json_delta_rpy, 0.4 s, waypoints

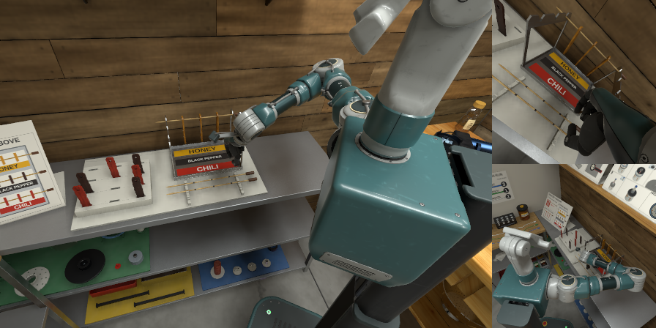R 410 -283 137, -8 7 -99, 69 -71 -11, 11, tips 17 28 106, 17 66 108, 6 43 74, -10 40 66, -21 39 60. Base. Camera 146 370 760, 23 -71 -67, -93 -37 7

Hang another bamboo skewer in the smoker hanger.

{"arm": {"position": {"x": 6.9, "y": 3.9, "z": -96.0}, "rotation": {"roll": -7.5, "pitch": -8.4, "yaw": -5.6}, "thumb": {"thumb_x": 0.0, "thumb_y": 0.3, "thumb_z": 0.6}, "index": {"index_x": -0.6, "index_y": 0.1, "index_z": 0.5}, "middle": {"middle_x": -0.1, "middle_y": 0.4, "middle_z": 0.7}, "ring": {"ring_x": 0.0, "ring_y": 0.0, "ring_z": 0.1}, "little": {"little_x": 0.2, "little_y": 0.1, "little_z": 0.0}}}
